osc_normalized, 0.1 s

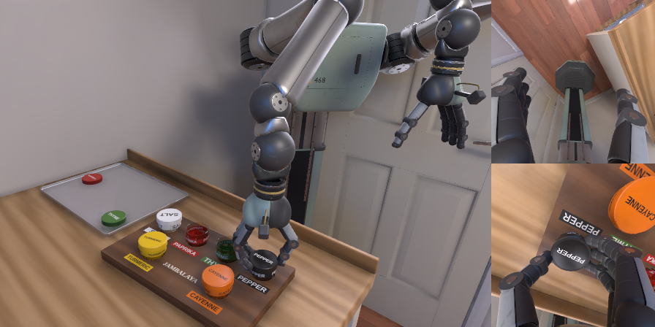R 560 -340 64, 1 -2 -100, -29 -96 1, 54, tips 0 -39 145, 23 25 146, 0 33 146, -23 23 146. L 481 58 275, 0 0 -100, 0 -100 0, 126, tips 0 76 145, 23 -74 147, 0 -74 147, -23 -74 147. Base. Camera 1079 -522 502, -89 23 -39, 23 97 5

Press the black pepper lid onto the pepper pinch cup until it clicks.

[0.001, 0.002, 0.003, 0.000, 0.000, 0.000, 0.29, 0.000, -0.060, 0.009, 0.000, 0.031, 0.006, 0.000, 0.028, 0.003, 0.000, 0.028, 0.006, 0.000, 0.000, 0.000, 0.000, 0.000, 0.000, -1.00, 0.000, 0.000, 0.000, 0.000, 0.000, 0.000, 0.000, 0.000, 0.000, 0.000, 0.000, 0.000, 0.000, 0.000, 0.000]
